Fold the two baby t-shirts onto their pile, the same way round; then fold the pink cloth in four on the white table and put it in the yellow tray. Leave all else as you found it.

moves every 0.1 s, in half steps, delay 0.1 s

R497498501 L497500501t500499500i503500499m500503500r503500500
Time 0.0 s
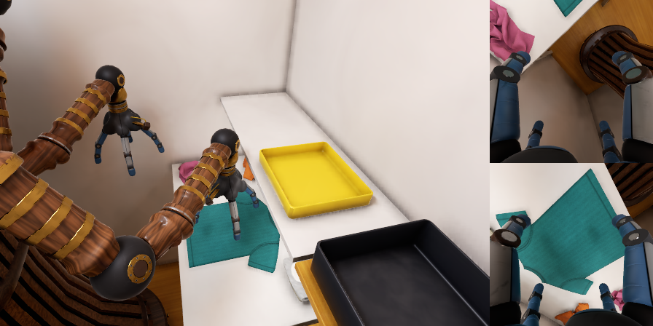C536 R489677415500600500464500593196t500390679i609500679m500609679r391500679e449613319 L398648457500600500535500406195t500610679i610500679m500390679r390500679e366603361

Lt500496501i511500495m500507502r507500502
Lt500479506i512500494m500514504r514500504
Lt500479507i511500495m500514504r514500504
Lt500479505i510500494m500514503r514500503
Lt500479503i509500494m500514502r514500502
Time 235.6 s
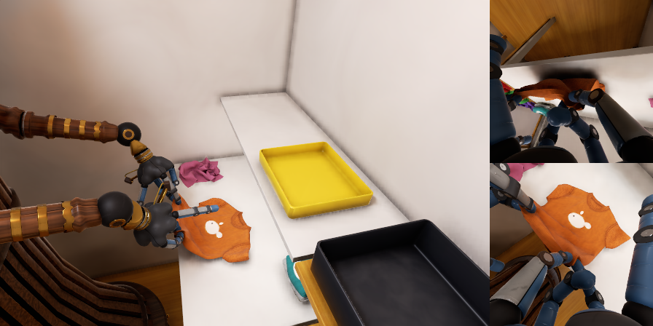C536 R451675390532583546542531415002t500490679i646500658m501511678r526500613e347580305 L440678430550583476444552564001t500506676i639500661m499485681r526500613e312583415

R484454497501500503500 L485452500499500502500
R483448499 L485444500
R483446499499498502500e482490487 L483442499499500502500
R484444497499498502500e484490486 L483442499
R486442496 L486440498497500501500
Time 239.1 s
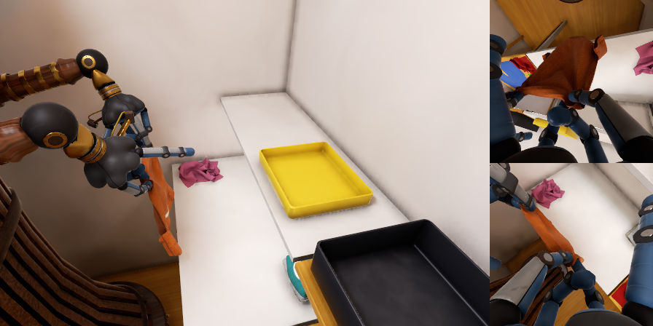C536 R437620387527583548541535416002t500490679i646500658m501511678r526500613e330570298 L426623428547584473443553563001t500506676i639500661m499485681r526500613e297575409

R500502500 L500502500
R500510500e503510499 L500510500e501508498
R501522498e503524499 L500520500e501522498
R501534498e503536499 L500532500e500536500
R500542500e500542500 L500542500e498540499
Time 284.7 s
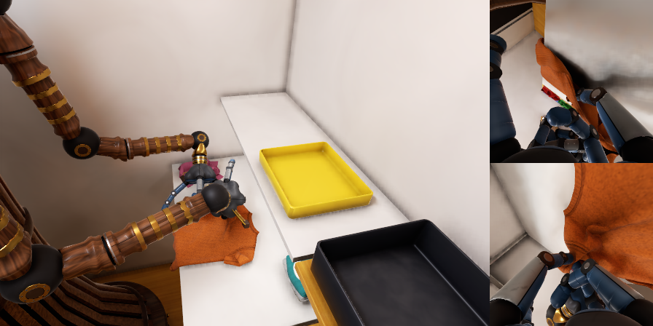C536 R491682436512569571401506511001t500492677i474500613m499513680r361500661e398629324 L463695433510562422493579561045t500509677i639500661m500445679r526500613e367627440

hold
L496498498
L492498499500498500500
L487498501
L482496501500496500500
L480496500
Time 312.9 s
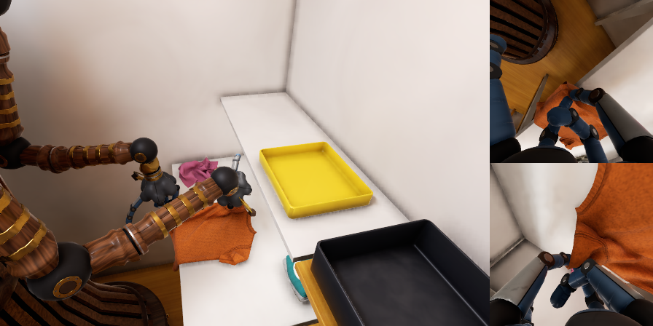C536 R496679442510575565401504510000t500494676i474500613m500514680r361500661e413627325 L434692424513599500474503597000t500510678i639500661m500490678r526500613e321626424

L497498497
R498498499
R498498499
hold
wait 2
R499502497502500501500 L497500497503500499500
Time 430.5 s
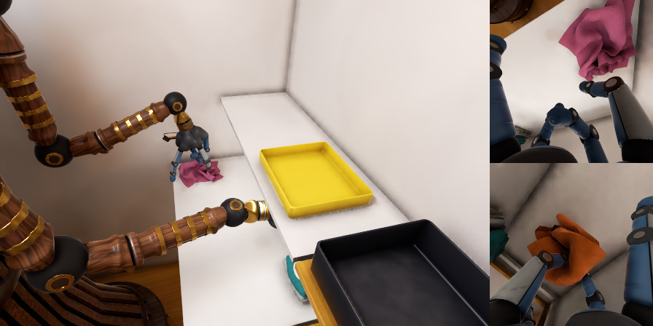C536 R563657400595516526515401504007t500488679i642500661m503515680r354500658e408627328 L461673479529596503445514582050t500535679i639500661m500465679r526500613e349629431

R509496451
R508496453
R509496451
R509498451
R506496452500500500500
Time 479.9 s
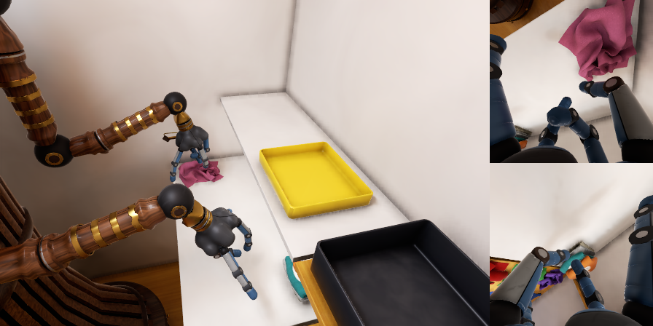C536 R503672373555582515579443522012t500481679i644500659m500512679r359500662e369627322 L461673479529596503445514582028t500535679i639500661m500487679r526500613e349629431

Rt500480507i504500496r512500508
Rt500480506i504500496r512500508
Rt500479504r512500507
Rt500479503i504500496r513500507
Rt500479502i504500496r513500506
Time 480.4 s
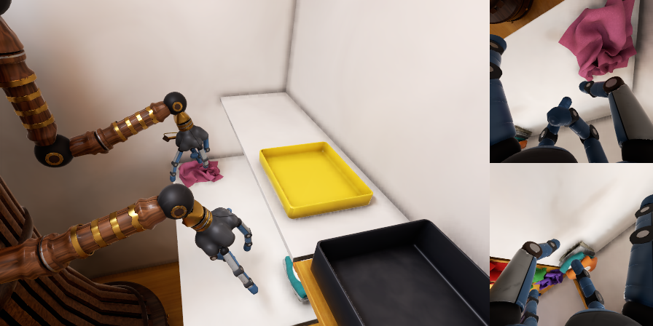C536 R503672373555582515579443522046t500447688i645500658m500512679r378500674e369627322 L461673479529596503445514582027t500535679i639500661m500488679r526500613e349629431

Rt500482500r513500506
Rt500483499i504500496r513500505
Rt500485498i504500496r514500505
Rt500485498i504500496r514500504
Rt500485497i504500496r514500504 Lt500510500
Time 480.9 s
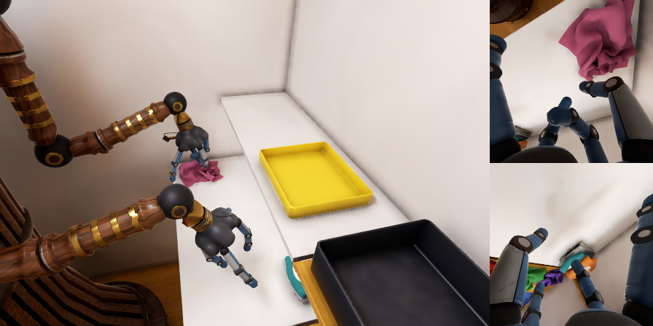C536 R503672373555582515579443522073t500420687i647500657m500512679r399500682e369627322 L461673479529596503445514582027t500535679i639500661m500488679r526500613e349629431

Rt500485496i504500496r514500503 Lt500515503
Rt500486496i504500496r514500503 Lt500520504
Rt500486495i504500496r514500502 Lt500520503
Rt500487495i504500496r514500502 Lt500521502
Ri503500496r514500501 Lt500521501
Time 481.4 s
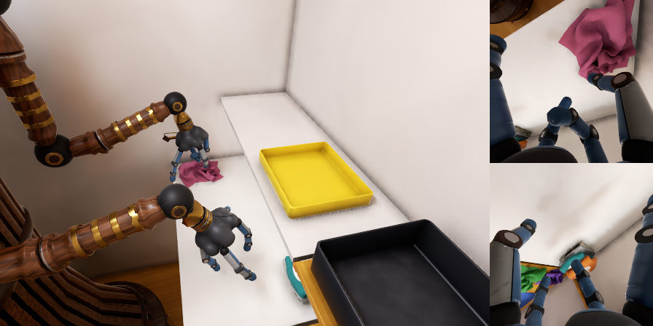C536 R503672373555582515579443522094t500398681i651500653m500512679r418500686e369627322 L461673479529596503445514582053t500560683i639500661m500488679r526500613e349629431

Rr514500500 Lt500521499
Ri502500497r514500500 Lt500521498
Rr514500499 Lt500521497
Ri504500496r514500499 Lt500517497
Rr514500498 Lt500510497
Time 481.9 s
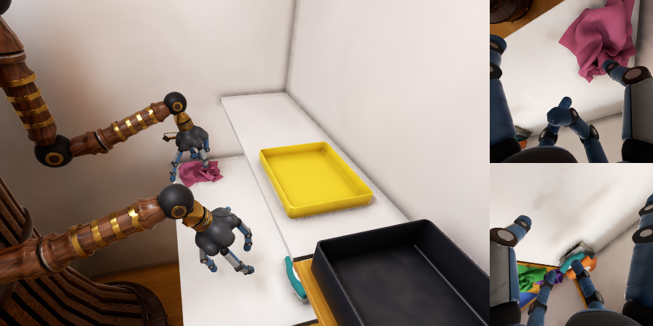C536 R503672373555582515579443522100t500392679i649500654m500512679r440500686e369627322 L461673479529596503445514582087t500594681i639500661m500488679r526500613e349629431

Ri504500496r514500498
Rr513500497
Rr513500497
R497498497497496501500r513500496 L496500500502502501500
R494498493493492501500r513500496 L494500499506506501500
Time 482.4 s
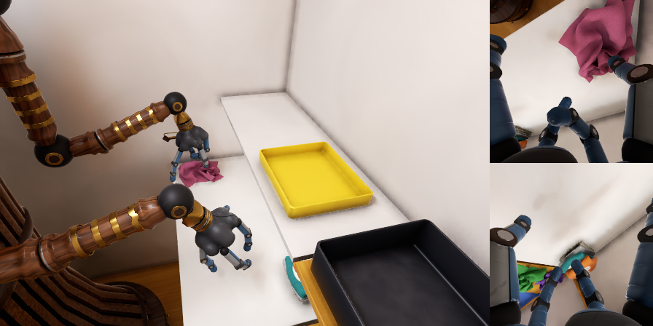C536 R503672373555582515579443522101t500392678i653500650m500512679r460500682e369627322 L461673479529596503445514582094t500601679i639500661m500488679r526500613e349629431

R494496489491488500500r513500495 L491502500508510501500
R491494485488484501500r512500495 L488504501510512502500
R488494483486478502500r512500494 L486504502512514503500
R488494483483474503500r512500494 L486506502512518503500
R487494481483472503500r512500494 L486508502514520504500
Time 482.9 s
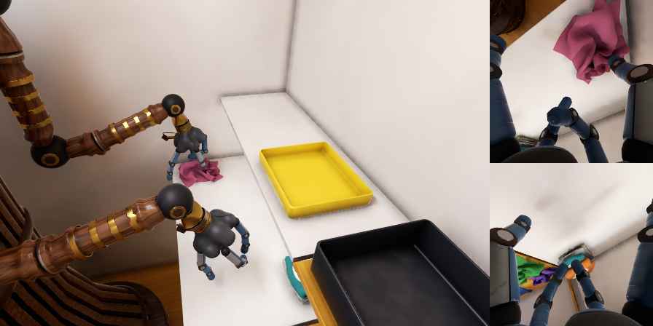C536 R500671369551585514574449543101t500392678i653500650m500512679r482500673e369627320 L458675480527596509456504590094t500601679i639500661m500488679r526500613e346629430

R488494479484472502500r511500493 L486508502514520504500
R485494480485472500500r511500493 L486506502512518503500
R484494482485472500500r511500492 L487506501513518501500
R485496480485472500500r510500492 L488508501513520501500
R486496478486472498500r510501492 L488508503512520503500
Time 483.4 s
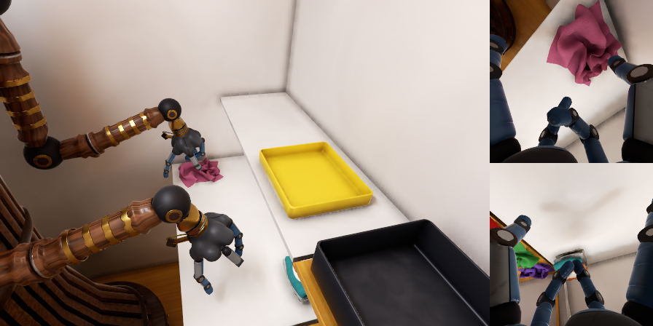C536 R497670363547587515558457569101t500392678i653500650m500513680r498500663e367627318 L454677481527595515474492596094t500601679i639500661m500488679r526500613e342629428

R487496481487472499500r509500491 L489506504512520503500
R487498481487470501500r509500491 L488508501513520501500e487498485
R485498480487470501500r509500491 L488508501513520501500
R485498480489470500500r508500491 L490506502513520501500
R485498480489470500500r508500490 L493506501512520503500
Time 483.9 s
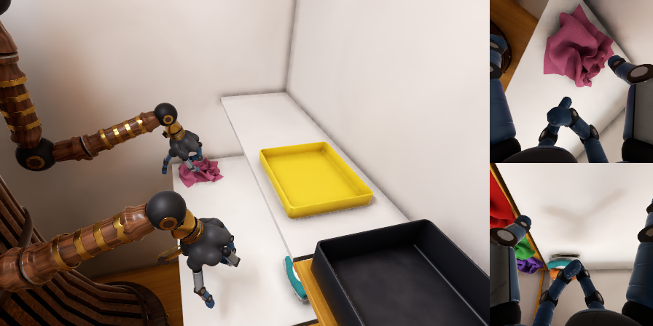C536 R493669359543589516538466586101t500392678i653500650m500512679r511500651e365626316 L452679482528594520492482598094t500601679i639500661m500488679r526500613e339629426

R485498480489470500500r507500490 L491508500513518506500
R485500480489470500500r507500490 L491508500512518508500
R485500480487470499500r506500490 L493506501514520508500
R484498482488470497500r506500490 L495506502514520508500
R484498482488470497500r506500489 L493506501513518510500
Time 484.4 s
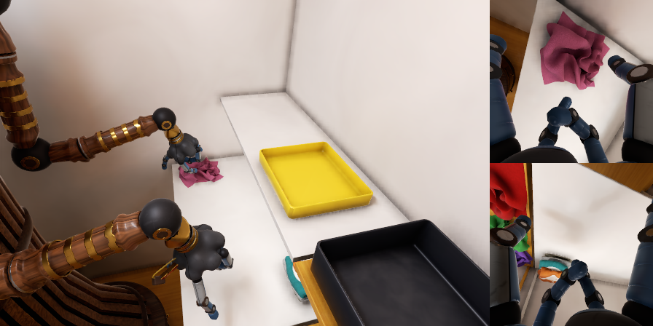C536 R489669354539590519510475596101t500392678i653500650m500512679r521500635e363626314 L450681483526593526512470595094t500601679i639500661m500488679r526500613e337628425

R482498481488470497500r505500489 L493508501513518510500
R483500479490470498500r503500491 L495508502514518508500
R482500481490470498500r501500494 L493508501513516506500
R484498482488470497500r500500495 L493508501513516506500
R482498481489470495500r500500495 L493510501511518505500
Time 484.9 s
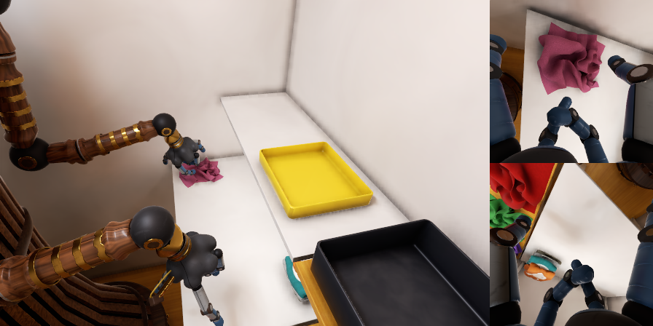C536 R485669349536591520481486597101t500392678i653500650m500512679r527500622e360625310 L449684483524591533530461587094t500601679i639500661m500488679r526500613e335628425

R481500483489470495500r500500495e485496493 L493512501509518504500
R481500483489472495500r500500495 L492512503508516501500
R481498485489472495500r499500496 L494512504508516501500
R479500484489470495500 L495514502506516501500
R480502482489470495500 L495516502506516501500
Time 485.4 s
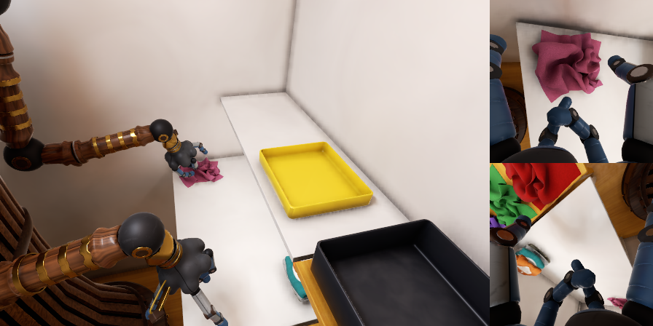C536 R479669344534592520451499587101t500392678i653500650m500512679r526500614e355623306 L448688485527589536546455576094t500601679i639500661m500488679r526500613e331628424

R481504485489470495500 L495518502507516499500
R479504484487470494500 L494518504507516499500
R476506485488470492500 L494520504504514500500
R478506486490472493500 L494520504504514500500
R480504486492476494500 L495520502503514499500
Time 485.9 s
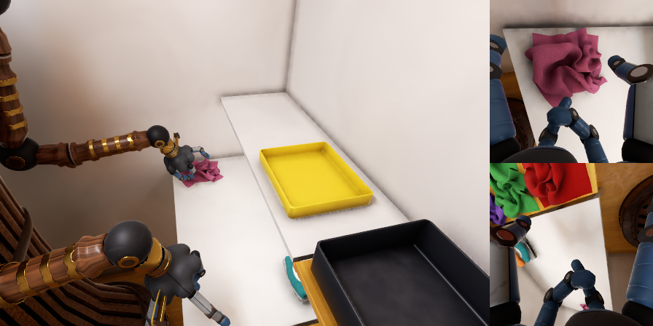C536 R474671340534592520430510571101t500392678i653500650m500512679r526500614e351621301 L447693485531588537556452567094t500601679i639500661m500488679r526500613e328627424

R483502490493480492500 L495516502501512498500
R486502492494484495500 L497512501501508498500
R492502494497490497500 L497508501503504499500
R495500498498496499500
R496500498 L498500499500502500500
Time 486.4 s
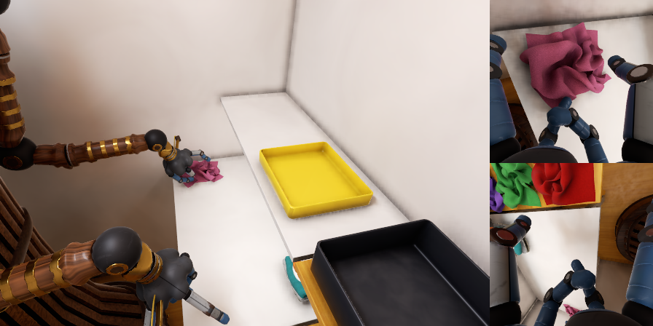C536 R471672338535591520421517559101t500392678i653500650m500512679r526500614e347618296 L447697486535587536561450562094t500601679i639500661m500488679r526500613e325627424

R498500499500500500500
hold
hold
L498500499
L498502499
L498506499
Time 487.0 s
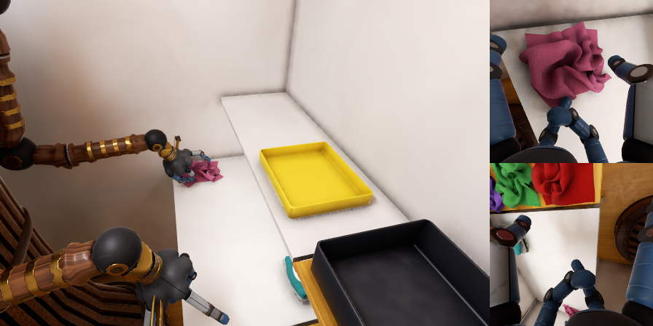C536 R471672338535592520421517559101t500392678i653500650m500512679r526500614e347618296 L447697486535587535562450561094t500601679i639500661m500488679r526500613e325627424

L498510499
L496510498
L497508497
L499506497
L498504499
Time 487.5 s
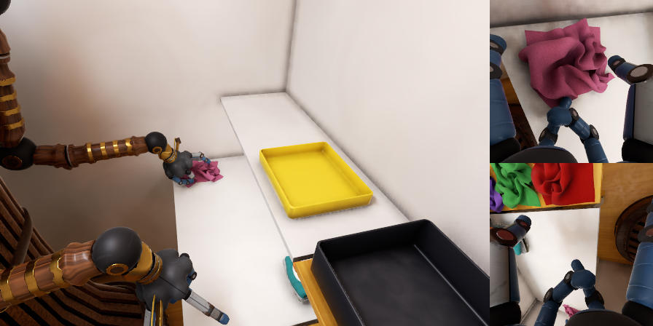C536 R471672338535592520421517559101t500392678i653500650m500512679r526500614e347618296 L446699485535587535561450561094t500601679i639500661m500488679r526500613e325627424

L498502499
hold
hold
L499500493
L501500487
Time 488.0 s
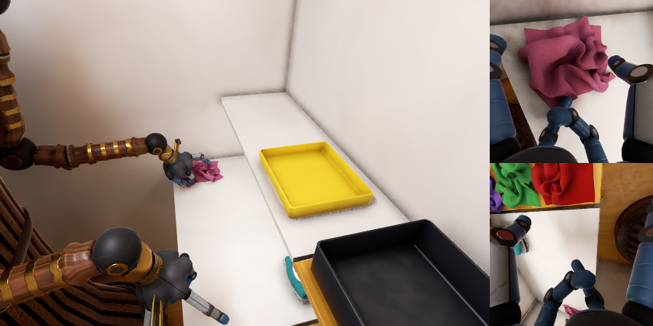C536 R471672338535592520421517559101t500392678i653500650m500512679r526500614e347618296 L446700485535587535561450561093t500601679i639500661m500488679r526500613e325627424

L503498479500502500500
L504498471
L507498464500504500500
L508500458
L509500456500504500500
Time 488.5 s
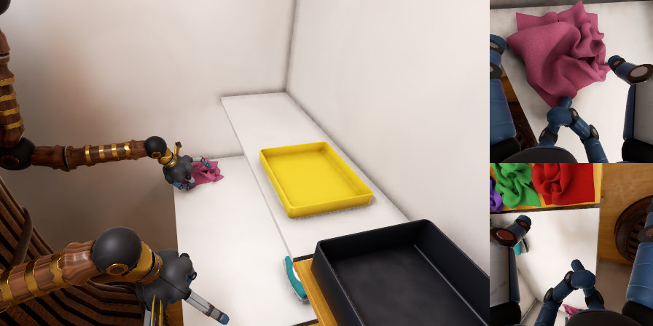C536 R471672338535592520421517559101t500392678i653500650m500512679r526500614e347618296 L448700478536587535563450560093t500601679i639500661m500488679r526500613e324627423

L509498456501506498500
L509498456498506499500
L507500455500504500500
L508498458500504500500
L509500456500506500500
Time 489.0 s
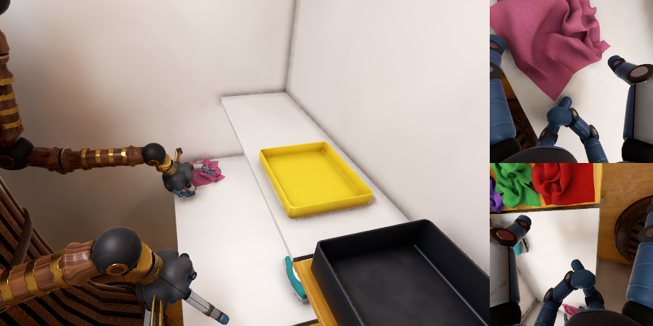C536 R471672338535592520421517559101t500392678i653500650m500512679r526500614e347618296 L451700464537587533565450557093t500601679i639500661m500488679r526500613e323626423

L508498458500506500500
L507500455498506499500
L509500456
L509500456500504500500e503500493
L508498458500506500500
